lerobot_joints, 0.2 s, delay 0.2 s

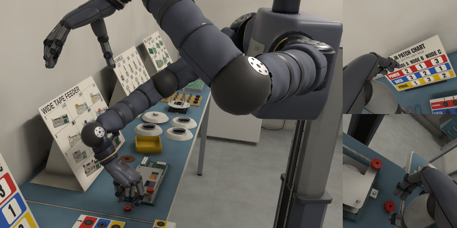R joints 56 -1 -80 46 93 -87 -113, 451 43 40, 0 0 -100, -91 41 0, 28, tips 14 25 124, 24 68 125, 6 68 125, -10 40 66, -21 40 59. L joints 92 51 -58 103 70 -98 44, 560 255 502, 0 0 -100, -100 0 0, 96, tips 15 12 123, 21 -106 124, 4 -106 125, -13 -107 122, -28 -104 102. Torso joints 862. Base. Camera 475 1068 699, -12 -93 -35, -99 10 7
{"right_j1.pos": 55.9, "right_j2.pos": -1.3, "right_j3.pos": -79.7, "right_j4.pos": 45.7, "right_j5.pos": 93.1, "right_j6.pos": -87.1, "right_j7.pos": -113.3, "right_grip.pos": 29, "right_thumb_x.pos": 14.4, "right_thumb_y.pos": 25.3, "right_thumb_z.pos": 124.4, "right_index_x.pos": 23.7, "right_index_y.pos": 67.9, "right_index_z.pos": 125.1, "right_middle_x.pos": 6.1, "right_middle_y.pos": 68.0, "right_middle_z.pos": 125.4, "right_ring_x.pos": -9.8, "right_ring_y.pos": 40.2, "right_ring_z.pos": 65.9, "right_little_x.pos": -21.1, "right_little_y.pos": 39.5, "right_little_z.pos": 59.3, "left_j1.pos": 91.6, "left_j2.pos": 51.0, "left_j3.pos": -57.7, "left_j4.pos": 103.0, "left_j5.pos": 69.7, "left_j6.pos": -97.9, "left_j7.pos": 44.4, "left_grip.pos": 100, "left_thumb_x.pos": 15.1, "left_thumb_y.pos": 12.0, "left_thumb_z.pos": 123.1, "left_index_x.pos": 21.1, "left_index_y.pos": -105.7, "left_index_z.pos": 124.2, "left_middle_x.pos": 4.0, "left_middle_y.pos": -106.2, "left_middle_z.pos": 125.3, "left_ring_x.pos": -12.5, "left_ring_y.pos": -106.9, "left_ring_z.pos": 121.5, "left_little_x.pos": -28.1, "left_little_y.pos": -104.4, "left_little_z.pos": 102.2, "t1.pos": 862.1, "forward.pos": 0.0, "left.pos": 0.0, "turn_left.pos": 0.0}

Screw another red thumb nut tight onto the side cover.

{"right_j1.pos": 55.8, "right_j2.pos": -1.3, "right_j3.pos": -79.7, "right_j4.pos": 45.3, "right_j5.pos": 92.9, "right_j6.pos": -87.0, "right_j7.pos": -113.4, "right_grip.pos": 29, "right_thumb_x.pos": 14.5, "right_thumb_y.pos": 25.3, "right_thumb_z.pos": 124.4, "right_index_x.pos": 23.7, "right_index_y.pos": 67.9, "right_index_z.pos": 125.1, "right_middle_x.pos": 6.0, "right_middle_y.pos": 67.9, "right_middle_z.pos": 125.4, "right_ring_x.pos": -9.9, "right_ring_y.pos": 40.2, "right_ring_z.pos": 66.0, "right_little_x.pos": -20.8, "right_little_y.pos": 39.5, "right_little_z.pos": 59.3, "left_j1.pos": 91.6, "left_j2.pos": 51.0, "left_j3.pos": -57.7, "left_j4.pos": 103.0, "left_j5.pos": 69.8, "left_j6.pos": -97.9, "left_j7.pos": 44.4, "left_grip.pos": 100, "left_thumb_x.pos": 15.1, "left_thumb_y.pos": 12.0, "left_thumb_z.pos": 123.1, "left_index_x.pos": 21.1, "left_index_y.pos": -105.7, "left_index_z.pos": 124.2, "left_middle_x.pos": 4.0, "left_middle_y.pos": -106.2, "left_middle_z.pos": 125.3, "left_ring_x.pos": -12.5, "left_ring_y.pos": -106.9, "left_ring_z.pos": 121.5, "left_little_x.pos": -28.1, "left_little_y.pos": -104.4, "left_little_z.pos": 102.2, "t1.pos": 862.1, "forward.pos": 0.0, "left.pos": -0.1, "turn_left.pos": 0.0}
